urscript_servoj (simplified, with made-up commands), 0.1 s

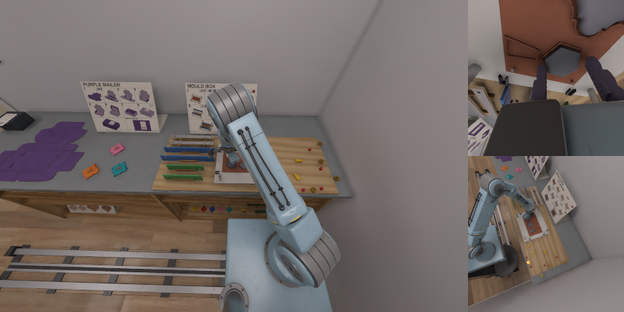R joints -39 50 -17 106 20 32 54, 511 223 44, 0 0 -100, -87 -50 0, 56. Torso joints 524. Base. Head 1 54. Camera 14 186 742, 59 1 -80, 2 -100 0
servoj([-0.6766, 0.8772, -0.3029, 1.8503, 0.3551, 0.5647, 0.9375])
rq_move(58)
set_torso([0.524])
set_base([0.000, 0.000, 0.0000])
set_head([0.0226, 0.9344])

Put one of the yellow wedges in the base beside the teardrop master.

servoj([-0.6400, 0.7994, -0.2820, 1.9101, 0.3018, 0.5656, 0.8439])
rq_move(150)
